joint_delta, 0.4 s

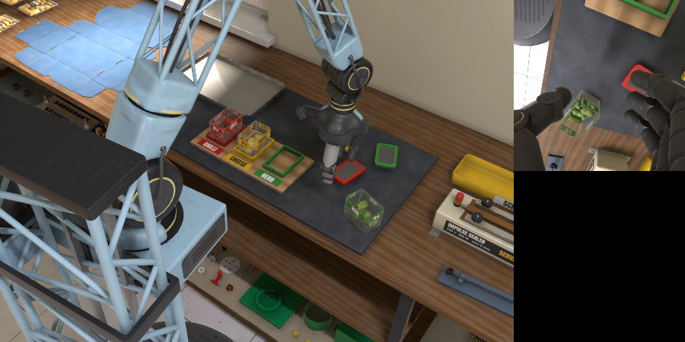R joints 18 28 -5 127 6 25 -38, 526 -193 134, 0 0 -100, 98 17 0, 73, tips 0 -49 176, 30 47 178, 0 47 178, -30 47 178. Torso joints 488. Base. Camera -445 -563 1119, 61 37 -70, 52 -86 0

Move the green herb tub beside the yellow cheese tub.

R536529430466567514623501t500500500r500500500 B500500500
